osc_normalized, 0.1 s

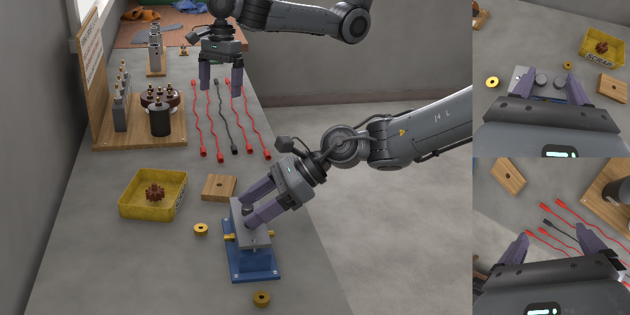R 459 -46 1030, 2 15 -99, 80 -60 -7, 94. L 380 353 945, 79 13 -59, 16 -99 0, 60. Base. Camera 385 1055 1465, 3 -87 -50, -100 -3 0

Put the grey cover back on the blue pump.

[0.000, 0.000, 0.000, 0.000, 0.000, 0.000, -1.00, -0.001, -0.001, -0.015, -0.001, -0.004, 0.002, -0.06, 0.000, 0.000, 0.000]
